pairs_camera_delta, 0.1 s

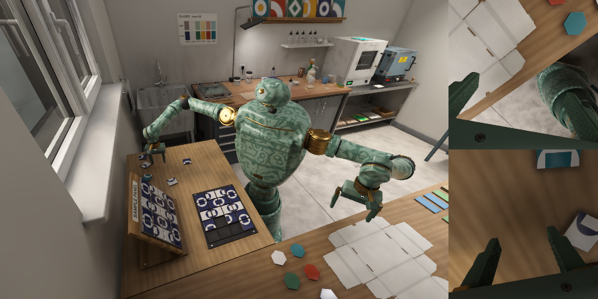R -410 74 1247, -1 81 59, -98 10 -16, 61. L 469 230 748, -2 81 59, -86 -31 40, 110. Base. Camera 847, 2 -81 -59

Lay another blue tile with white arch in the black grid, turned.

R: position x=-45 y=-20 z=+27 rotation rx=+0.5 ry=+0.7 rz=+0.7 | L: position x=+0 y=+0 z=+0 | base forward=+0 left=+0 turn_left=+0.0
